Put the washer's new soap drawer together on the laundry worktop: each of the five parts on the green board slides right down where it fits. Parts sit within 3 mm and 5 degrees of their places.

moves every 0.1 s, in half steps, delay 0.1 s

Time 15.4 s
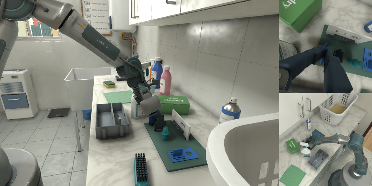C521 R525584407550586512524499403003e422477362

hold
R499488498
R499476498
R499456498
R496438498
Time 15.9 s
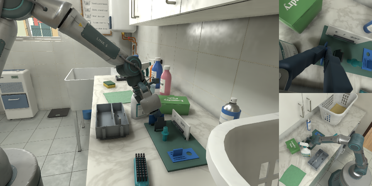C521 R525582407550586512524499403003e421477362

R493420498
R485412497
R457424493
R424446491
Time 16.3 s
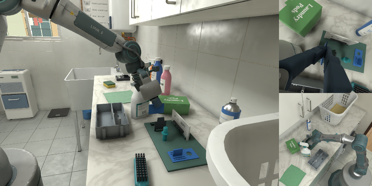C521 R524568407550586512524499403003e415474359

R400472492
R389492495
R386502504498500501500
R385504512
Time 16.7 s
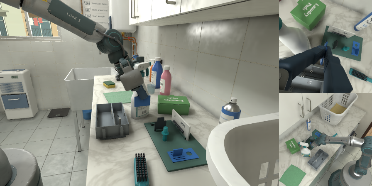C521 R506561406550586512524499403003e399469352

R385504522
R388504529
R393502536
R400504541
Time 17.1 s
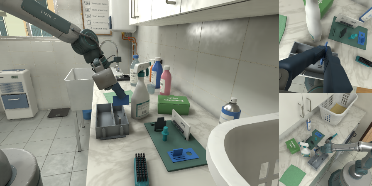C521 R483562410551586511524498403003e386467346

R418516539
R439528530
R465536517
R485534507
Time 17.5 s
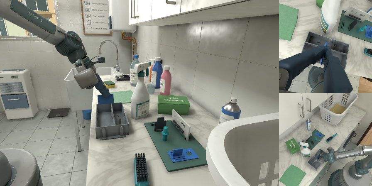C521 R467565417550586511524498403003e382467343

R496526501
R497518500
R496508498
hold
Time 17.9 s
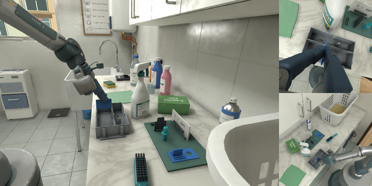C521 R465571418549586511524498403003e384467346

hold
hold
R499498498
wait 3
R498498497
R499500496500502500500
R499502496
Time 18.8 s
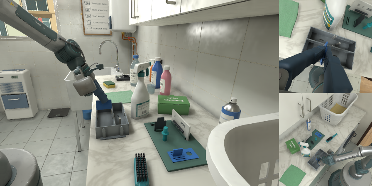C521 R465572418549586511524498403003e384467346

R498506497
R498508497
R499510498
R499508498
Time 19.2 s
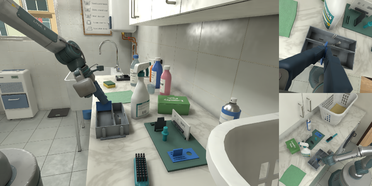C521 R465573418549586510524498403003e385467347

R497510500
R496510498
R496510498
R498508497
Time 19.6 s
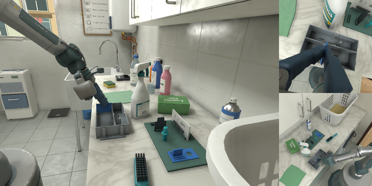C521 R465576418549586510524498403003e386467348

R499508498
R499508498
R496510498
R496510498
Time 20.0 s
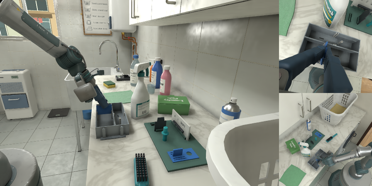C521 R465578418549586510523498403003e387467349

R498508497
R499508498
R499508498
R497510500
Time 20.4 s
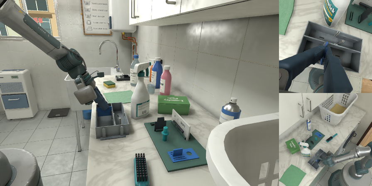C521 R465581418549586510523498403003e388467350

R496510498
R496510498
R498508497
R499508498
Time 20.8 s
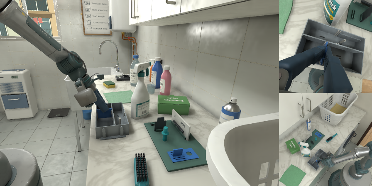C521 R465583418550586510523498403003e389467352

R499508498
R496508498
hold
hold
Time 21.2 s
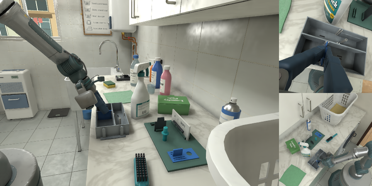C521 R465585418550586510523498403003e390468353

R499500498501500502500
hold
hold
hold
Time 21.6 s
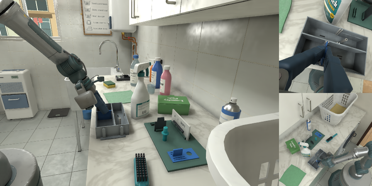C521 R465585418549586511524499403003e390468353

R499498498500500500510
R499498498500500500508
hold
R498498497
R498496497
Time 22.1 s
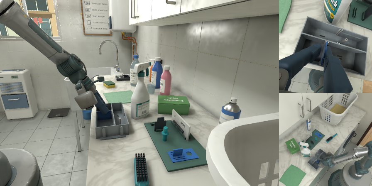C521 R465586418549586511524499403014e390468353

hold
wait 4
R498488497
R498476494
R498454494
